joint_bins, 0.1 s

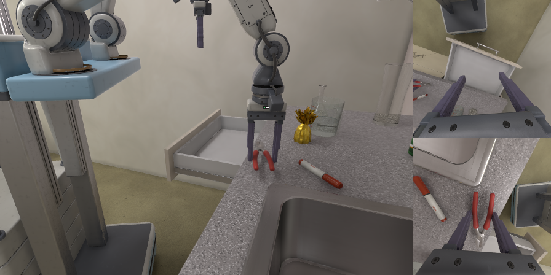R joints 10 52 98 0 30 -89, 731 -265 861, 0 0 -100, -98 18 0, 46. L joints -1 5 119 0 55 1, 607 181 1107, 0 0 -100, 0 100 0, 80. Torso joints 762. Camera 564 -784 1128, 6 92 -38, 100 -7 -2

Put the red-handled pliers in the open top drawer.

128 128 128 128 129 128 115 128 128 128 128 128 128 255 128
